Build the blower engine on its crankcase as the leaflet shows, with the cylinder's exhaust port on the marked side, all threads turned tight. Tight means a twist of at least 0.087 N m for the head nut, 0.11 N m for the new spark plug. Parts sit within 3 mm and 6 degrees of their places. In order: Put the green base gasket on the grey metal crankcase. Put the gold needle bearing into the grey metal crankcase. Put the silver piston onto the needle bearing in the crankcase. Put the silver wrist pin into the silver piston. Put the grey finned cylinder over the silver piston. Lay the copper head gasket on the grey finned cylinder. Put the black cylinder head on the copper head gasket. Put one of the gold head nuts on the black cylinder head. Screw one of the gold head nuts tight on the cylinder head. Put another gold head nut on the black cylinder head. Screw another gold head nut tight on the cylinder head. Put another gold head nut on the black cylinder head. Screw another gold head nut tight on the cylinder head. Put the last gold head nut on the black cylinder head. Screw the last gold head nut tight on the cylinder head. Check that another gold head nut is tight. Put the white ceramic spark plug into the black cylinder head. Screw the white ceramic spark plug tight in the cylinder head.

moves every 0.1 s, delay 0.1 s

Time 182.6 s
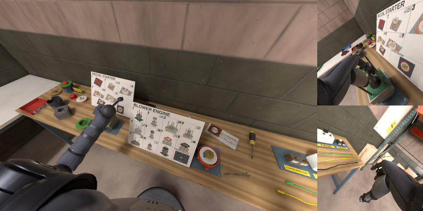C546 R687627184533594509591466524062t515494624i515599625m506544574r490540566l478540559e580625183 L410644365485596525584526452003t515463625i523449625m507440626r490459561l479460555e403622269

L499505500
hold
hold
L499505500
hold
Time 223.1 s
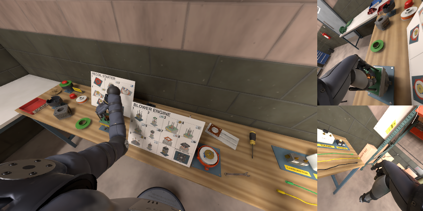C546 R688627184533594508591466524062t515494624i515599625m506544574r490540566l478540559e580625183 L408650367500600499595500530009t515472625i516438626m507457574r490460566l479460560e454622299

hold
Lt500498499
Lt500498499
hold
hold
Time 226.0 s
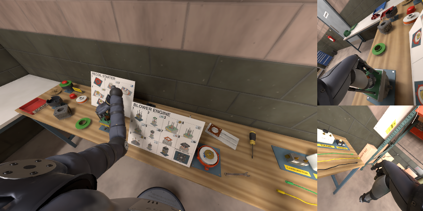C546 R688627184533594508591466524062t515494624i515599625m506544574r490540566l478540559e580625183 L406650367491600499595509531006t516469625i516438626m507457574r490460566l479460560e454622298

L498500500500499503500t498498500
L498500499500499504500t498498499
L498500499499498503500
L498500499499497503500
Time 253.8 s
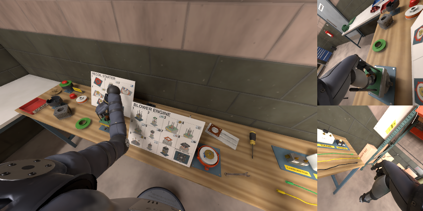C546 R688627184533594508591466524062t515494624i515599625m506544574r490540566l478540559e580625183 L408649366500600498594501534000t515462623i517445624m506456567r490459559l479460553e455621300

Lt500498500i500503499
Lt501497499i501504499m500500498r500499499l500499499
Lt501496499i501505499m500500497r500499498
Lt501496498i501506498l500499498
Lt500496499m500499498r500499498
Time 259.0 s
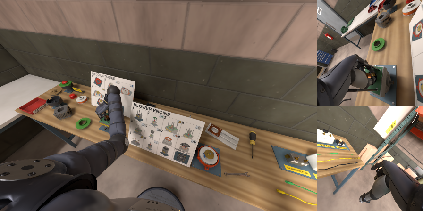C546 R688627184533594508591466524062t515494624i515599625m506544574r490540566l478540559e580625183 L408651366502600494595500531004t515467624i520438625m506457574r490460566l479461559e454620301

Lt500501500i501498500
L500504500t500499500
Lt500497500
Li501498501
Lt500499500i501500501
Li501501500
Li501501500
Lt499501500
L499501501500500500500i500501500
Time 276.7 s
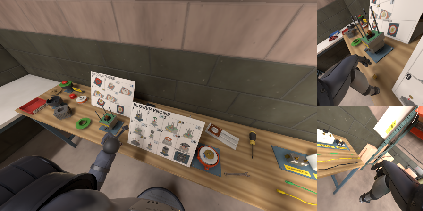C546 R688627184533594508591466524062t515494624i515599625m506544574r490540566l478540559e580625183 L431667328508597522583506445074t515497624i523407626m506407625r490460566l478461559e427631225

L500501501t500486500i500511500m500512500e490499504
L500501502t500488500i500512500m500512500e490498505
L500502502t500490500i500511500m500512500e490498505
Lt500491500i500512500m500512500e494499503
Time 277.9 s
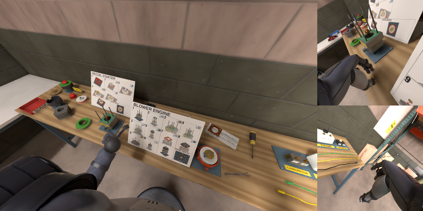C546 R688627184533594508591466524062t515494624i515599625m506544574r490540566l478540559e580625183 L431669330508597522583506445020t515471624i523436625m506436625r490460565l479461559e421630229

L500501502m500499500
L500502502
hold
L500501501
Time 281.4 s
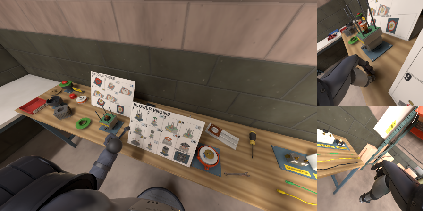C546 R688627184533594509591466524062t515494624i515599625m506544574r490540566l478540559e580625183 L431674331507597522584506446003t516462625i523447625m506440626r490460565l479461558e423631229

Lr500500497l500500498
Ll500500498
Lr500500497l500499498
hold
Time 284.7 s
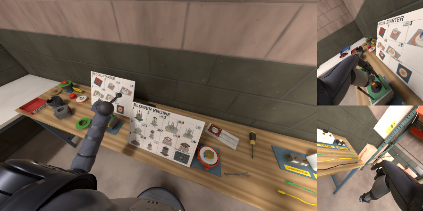C546 R688627184533594508591466524062t515494624i515599625m506544574r490540566l478540559e580625183 L411635366487594531583528451003t516463625i523448625m506441626r490458557l478458552e418630267

hold
hold
L500508501502500499500
L501517502503500499500
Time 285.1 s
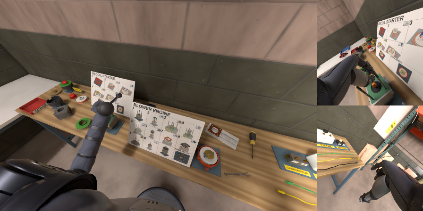C546 R688627184533594508591466524062t515494624i515599625m506544574r490540566l478540559e580625183 L411636366487594532583528451003t516463625i523448625m506441626r490458557l478458552e418630267

L501517504503500499500e500502492
L501512505503500500500
L501510503501500500500
L501510501499500500500
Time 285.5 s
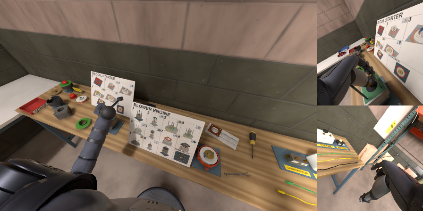C546 R688627184533594509591466524062t515494624i515599625m506544574r490540566l478540559e580625183 L412643368488593536583529452003t516463625i523448625m506441626r490458557l478458552e419631264

L500508501497500500500
L500507501496499500500
L500506501495498501500
L500505501496499501500t498496499i500499500m500504498
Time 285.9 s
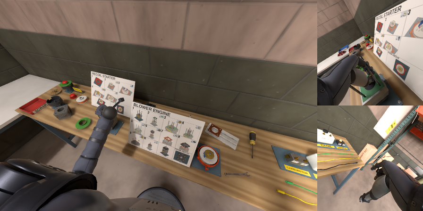C546 R688627184533594509591466524062t515494624i515599625m506544574r490540566l478540559e580625183 L412646368488594531583527452003t516463625i523448625m506441626r490458557l478458552e420631265

L500502500498500500500t499496499r500500501l501501501
L500501500499500500500m500503498r500500502l501501502
L499500500
Lr500500502
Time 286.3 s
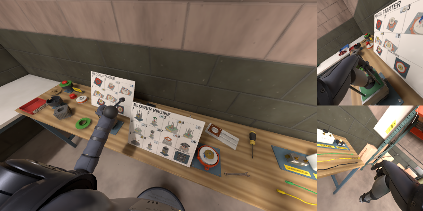C546 R688627184533594509591466524062t515494624i515599625m506544574r490540566l478540559e580625183 L412647368487595528583526451004t515463625i523447625m506441625r490458559l479459554e420631266

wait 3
L500501500
L500501500499501500500
L500501499
L499500499499501500500
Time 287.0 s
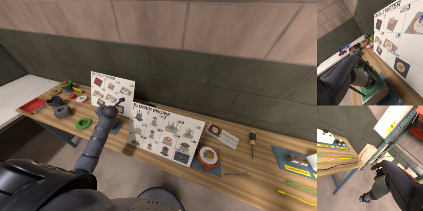C546 R688627184533594508591466524062t515494624i515599625m506544574r490540566l478540559e580625183 L411647368487595527583526451004t515463625i523447625m506441625r490458560l479459554e420631266

L499500499
L500500498499500500500
L500500498499501500500
hold
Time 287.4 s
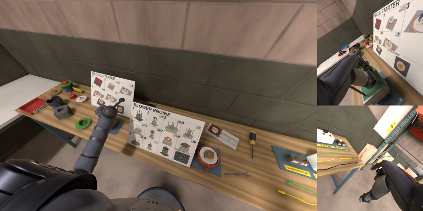C546 R688627184533594508591466524062t515494624i515599625m506544574r490540566l478540559e580625183 L411648367487596526583525450004t515463625i523447625m506441625r490458560l479459554e420631266

hold
hold
L499500500499500501500
L499500499498501501500
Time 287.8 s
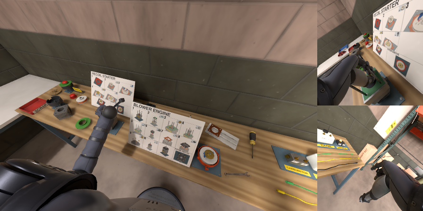C546 R688627184533594508591466524062t515494624i515599625m506544574r490540566l478540559e580625183 L411648367487596526582525449004t515463625i523447625m506441625r490458560l479459554e419631266

L500500499497501500500
L500500499497501500500
L499500499497502501500
L499500498
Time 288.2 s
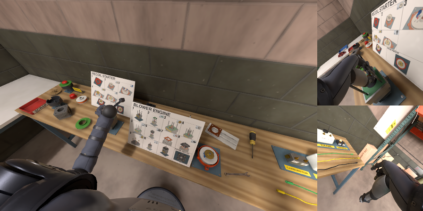C546 R688627184533594508591466524062t515494624i515599625m506544574r490540566l478540559e580625183 L411648366487597522581523446004t515463625i523447625m506441625r490458560l479459554e419631267

L500500499499501500500t498495498
hold
Lm500504499
hold
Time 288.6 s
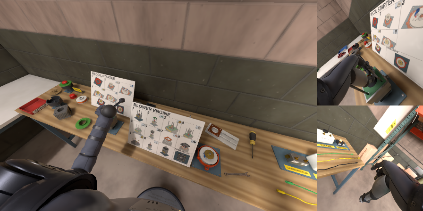C546 R688627184533594508591466524062t515494624i515599625m506544574r490540566l478540559e580625183 L411648366487597521580523445003t515463624i523447625m506441625r490458560l479459554e418630267

Lr500500499
hold
hold
L500500500499500500500
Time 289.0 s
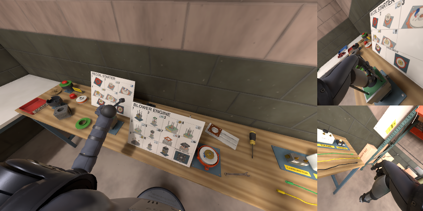C546 R688627184533594508591466524062t515494624i515599625m506544574r490540566l478540559e580625183 L411648366487597521580523445003t515463624i523447625m506441625r490458560l479459554e418630267

L500501500497500501500m500505498l500500499
L499501500496500501500
L499500500495500501500i500501500r500500499
L500501499495501501500t499494499
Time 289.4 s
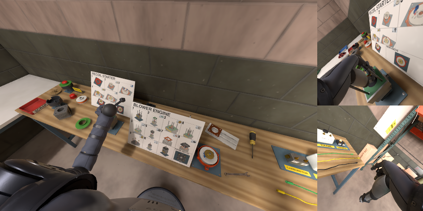C546 R688627184533594508591466524062t515494624i515599625m506544574r490540566l478540559e580625183 L411648366486598516580521444003t515463624i523447625m506441625r490458559l478459554e418630268

L500501499495501501500t499494498
L499501499496500501500t498495498m500505498
L499501500497500501500r500499499l500500499
hold
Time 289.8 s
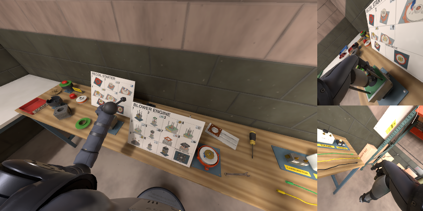C546 R688627184533594508591466524062t515494624i515599625m506544574r490540566l478540559e580625182 L411648366484598510579518442002t516462624i523448625m507440626r490458559l478459553e418629271

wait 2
L499501499
Lt498497499i500499500m499505498
L499501498500499500500r500500501l501500501
Lm499504498r500501501
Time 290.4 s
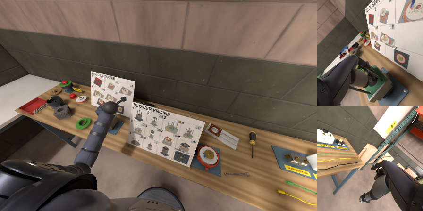C546 R688627184533594508591466524062t515494624i515599625m506544574r490540566l478540559e580625183 L411648366484598509579518442002t516462624i523448625m507440626r490458558l478459552e418629272

L499502498499499500500r500501502l501500502
L499502497
Lt498498500
L499501497499499500500r500500501
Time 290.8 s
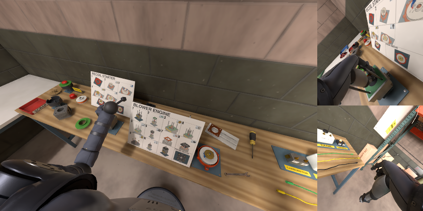C546 R688627184533594508591466524062t515494624i515599625m506544574r490540566l478540559e580625182 L411648365484598509580518442003t516461624i523447625m506439626r490459560l479459554e418629272

hold
L499502497
Ll500501501
hold
hold
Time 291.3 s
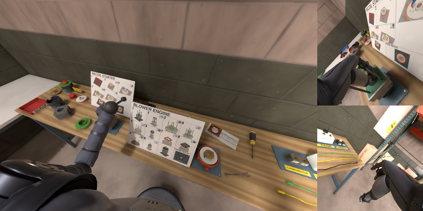C546 R688627184533594508591466524062t515494624i515599625m506544574r490540566l478540559e580625182 L411648365484598508580518443003t517461624i523447625m506438626r490459561l478460555e419629272

Lt500501500i500499500m500499500
hold
hold
Lt499501500m500499500
hold
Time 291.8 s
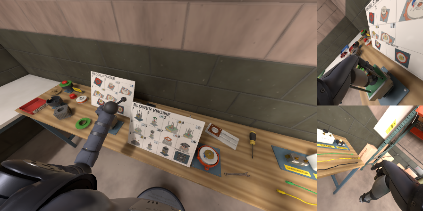C546 R688627184533594508591466524062t515494624i515599625m506544574r490540566l478540559e580625183 L411648365484598508580518443005t519461624i523446625m506436626r490459561l478460555e419629272

Lm500499499
hold
hold
L499500499t498501499
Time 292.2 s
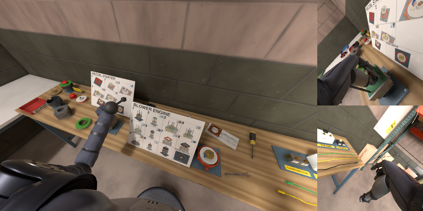C546 R688627184533594508591466524062t515494624i515599625m506544574r490540566l478540559e580625182 L411648365484598508580518443006t519461624i523446625m506435625r490459561l478460555e419629272

hold
hold
Lt498504500
hold
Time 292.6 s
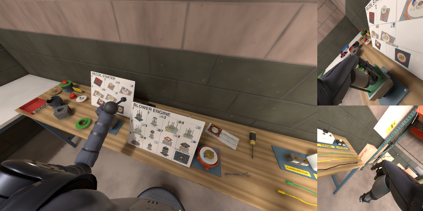C546 R688627184533594508591466524062t515494624i515599625m506544574r490540566l478540559e580625182 L411648365484598508580518443006t519462623i523446625m506435625r490459561l478460555e419629272

hold
Lt498504500
Lt499504500
hold
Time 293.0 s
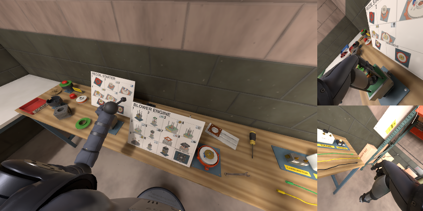C546 R688627184533594508591466524062t515494624i515599625m506544574r490540566l478540559e580625183 L411648365484598508580518443011t518467623i523446625m506434625r490459561l478460555e419629272

Lt499503500
Lt499503500
Lt498503500
hold
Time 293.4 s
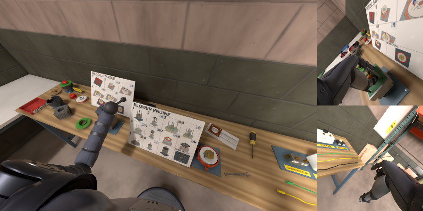C546 R688627184533594508591466524062t515494624i515599625m506544574r490540566l478540559e580625183 L411648365484598508580518443015t517471623i523446625m506434625r490459561l478460555e419629272

Lt499501500
hold
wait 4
L500500499
hold
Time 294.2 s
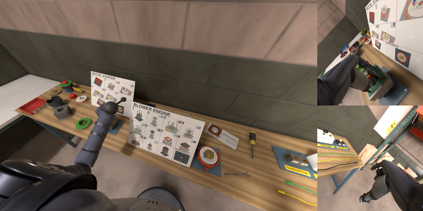C546 R688627184533594508591466524062t515494624i515599625m506544574r490540566l478540559e580625183 L411648365484598508580518443016t516472623i523446625m506434625r490459561l478460555e419629272

L499501498
L499501498m500501500
L499500498
L499500498
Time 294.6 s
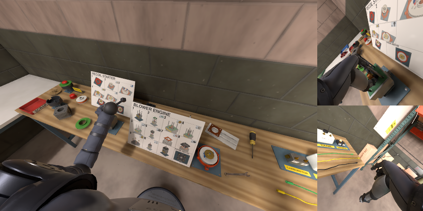C546 R688627184533594508591466524062t515494624i515599625m506544574r490540566l478540559e580625183 L411649364484598508580518443016t516472623i523446625m507434625r490459561l478460555e418630271

L499500498
Le495499498
L500500499
hold
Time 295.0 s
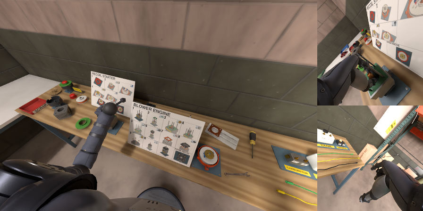C546 R688627184533594508591466524062t515494624i515599625m506544574r490540566l478540559e580625183 L410649363484598508580518443016t516472623i523446625m507435626r490459561l478460555e418629270

hold
hold
hold
hold
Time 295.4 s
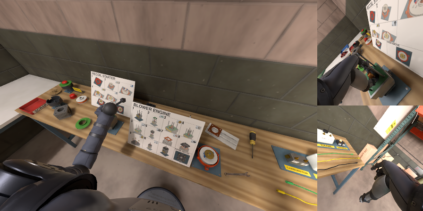C546 R688627184533594508591466524062t515494624i515599625m506544574r490540566l478540559e580625183 L410649363484598508580518443016t516472623i523446625m507435626r490459561l478460555e418629270

hold
hold
R494502510498496500500t500506500i500494500 L500499502
R487503521496492500500t500508501i500492501 L501497504
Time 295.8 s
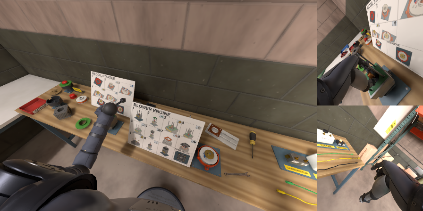C546 R687627184533594508591466524062t515495624i515599625m506544574r490540566l478540559e580625183 L410649363484598508580518443016t516472623i523446625m507435626r490459561l478460555e418629270

R480504533493488500500t500505501i500495501m500500499r500500499 L501490504
R475506543492485500500t500502500i500499500m500500501r500500501 L500482502
R472507548492483500500t500502499i500498499m500500501 L499475500502500499500t500501500m499499500
R470507550492481500500t500501499i500499499r500500501 L500469499504499499500t499501500e495496507
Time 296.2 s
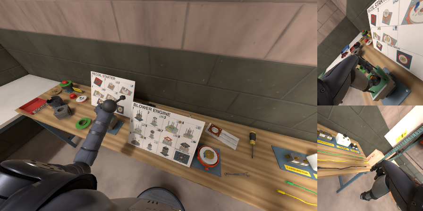C546 R678629200532595505584469545052t515501625i515593626m506544574r490540566l478540559e574627183 L411643364484598508580518443016t516472623i523446625m506435625r490459561l478460555e418629273

R469508551493480500500t500503500i500497500 L500463499506498499500
R469508552494480500500t500502500m500500499 L501459499507499499500
R469508552495480500500t500506500i500493500m500500498r500500498l501500499e491503504 L504457499507502499500
R469508551496480500500t500501500i499500500m500500499r500500499l501500500e493503505 L509458499506506499500
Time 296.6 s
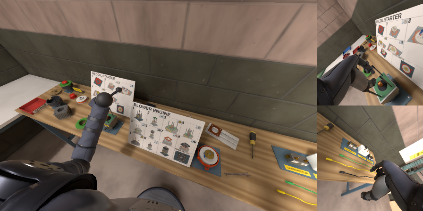C546 R664632222532595503566475571048t515504625i515589626m506544574r490540566l478540559e568628183 L411626364486597518581522446017t515473623i523446625m506434625r490459561l478460555e416627276

R469508551498479500500t500505500i500496500m500500499r500500499e496503505 L520457500506514499500
R469507551498479500500t500499500i500501500m500500501r500500501e498502505 L530455501506522500500
R470507551498480499500t500500499e501501504 L534454501505525502500m499500500
R470507551499480499500t500499500e508496493 L535454502504525503500
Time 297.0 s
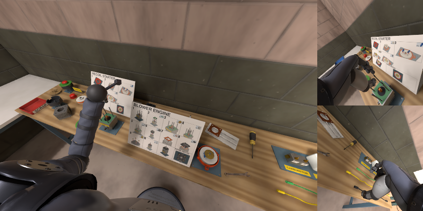C546 R650636245531595508541479589043t515507624i515586626m506544574r490540566l479540559e565630186 L421607365492595529566527430017t515473623i523446625m505434625r490459561l478460555e415624281

R470508551500479500500e514495493 L536454502503525503500
R470508550500479500500 L536454502503526504500
R470508551500479500500 L535454502503526504500
R470508551500480500500 L535454503504525504500
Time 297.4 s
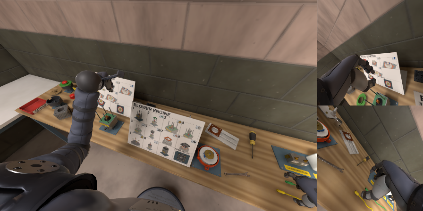C546 R636639268528595516511480597044t515506624i515587626m506544574r490540566l479540559e570629185 L437586366498593536532534412017t515473623i523446625m505434625r490459561l478460555e414617293

R470507551500480500500 L535454503505525504500
R470507551500479500500e521505526 L535455502506525504500
R471507551499479501500e522504531 L531458502507523503500
R471507551499480501500e523502534 L527463502507519502500
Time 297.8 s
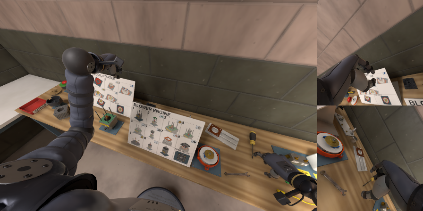C546 R622643291522595523480481596044t515507624i515587626m506544574r490540566l479540559e578630194 L453566367506590542495543410017t515473623i523446625m505434625r490459561l478460555e417606308

R470507551499480501500e523501538 L521472502506514501500
R470507551498479501500e521500543 L514482501505510500500
R470507552497479501500e519497548 L507491500503506500500
R470507552497480502500e515495552
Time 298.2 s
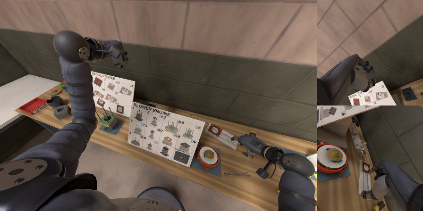C546 R608646313513596525452484586044t515507624i515587626m506544574r490540566l479540559e588631211 L461555368513587548477549416017t515473623i523446625m505434625r490459561l478460555e421599315

R470507552497480502500e511493556
R470507553497479502500e507489560
R471507553496479503500e503484563
R471506552496480503500e498479564
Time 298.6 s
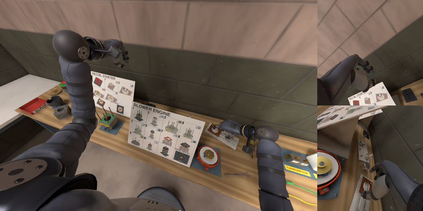C546 R595650336503597522427487567044t515507624i515587626m506544574r490540566l479540559e593628235 L461555368513587548477550417017t515473623i523446625m505434625r490459561l478460555e421599315

R472506548496481504500e494476562
R475505542496483504500
R481504533498487503500
R488502522499491502500
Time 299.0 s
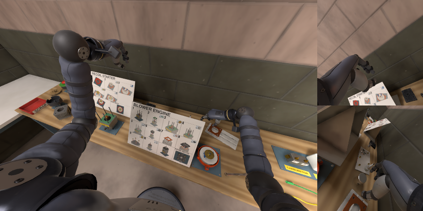C546 R583652356493599515412487546044t515507624i515587626m506544574r490540566l479540559e591617263 L461555368514587548477550416017t515473623i523446625m505434625r490459561l478460555e421599315

R495502510
R499500502500499500500
R500500499
hold
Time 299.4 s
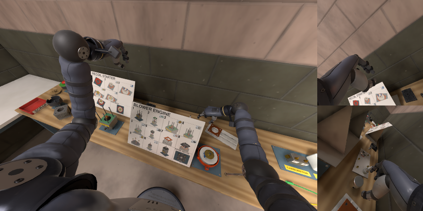C546 R580653360491599513410486541044t515507624i515587626m506544574r490540566l479540559e589611271 L461555368514587548477550416017t515473623i523446625m505434625r490459561l478460555e421599315

hold
hold
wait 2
R498508499500501500500
R495516498500502500500
